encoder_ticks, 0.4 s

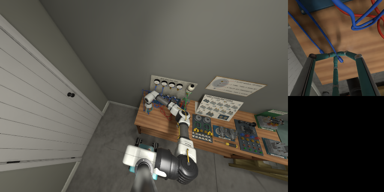R joints 65 9 -86 68 -110 84 14, 491 79 41, -9 -3 -100, -70 -71 8, 3, tips 0 -6 199, 9 5 200, -7 2 200. Torso joints 534. Base. Camera 42 13 1183, 49 13 -86, 25 -97 0
2783,2152,1068,2817,800,3006,2207,3,0,-6,199,9,5,200,-7,2,200,534,0,0,2048

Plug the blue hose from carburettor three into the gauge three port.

2789,2160,1073,2842,799,3018,2261,33,0,18,188,-24,-14,183,24,-14,183,534,0,0,2048
